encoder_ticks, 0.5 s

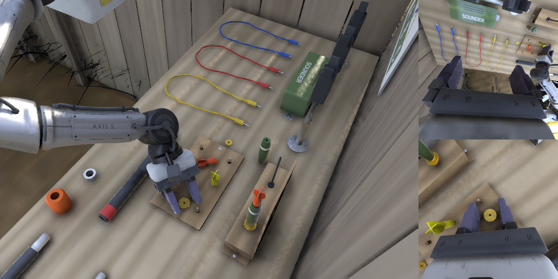R joints 90 63 -119 115 27 -69 -73, 526 -399 30, 61 -36 -71, -51 -86 0, 39. L joints 113 9 -93 65 110 -101 57, 583 14 368, 0 0 -100, 0 -100 0, 94. Torso joints 314. Base. Camera 718 -657 676, -28 53 -80, 87 50 2
3067,2767,689,3360,2352,1263,1220,39,3338,2154,994,2784,3305,901,2694,94,314,0,0,2048

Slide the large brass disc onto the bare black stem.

3066,2766,688,3360,2351,1264,1221,17,3338,2154,994,2784,3305,901,2694,94,314,0,0,2048
